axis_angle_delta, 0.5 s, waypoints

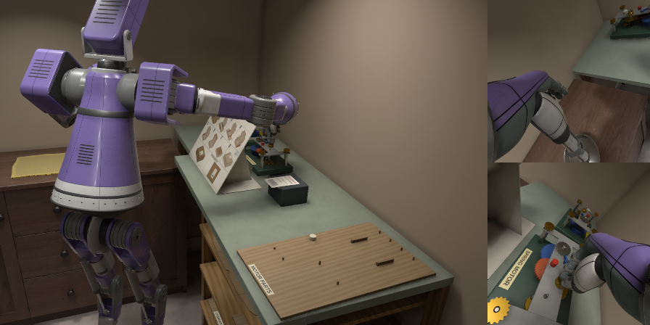R 549 -451 125, 5 3 -100, 87 50 5, 0, tips 15 41 124, 23 51 125, 6 48 124, -10 43 56. L 496 174 247, 0 0 -100, -100 0 0, 96, tips 15 12 123, 21 -106 124, 4 -106 125, -13 -107 122. Base. Camera -1098 -694 725, 90 20 -39, 23 -97 4

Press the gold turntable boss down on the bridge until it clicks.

right position: -0.1 0.0 -0.1; rotation: 0.36 -0.93 -0.07 0.4; thumb: 0.2 1.5 -0.6; index: -0.1 -0.5 -0.2; middle: 0.0 -0.3 -0.2; ring: 0.0 0.0 0.0
left position: 0.0 0.1 -0.1; rotation: -0.52 -0.68 -0.52 0.2
base: 0.0 0.0 0.0
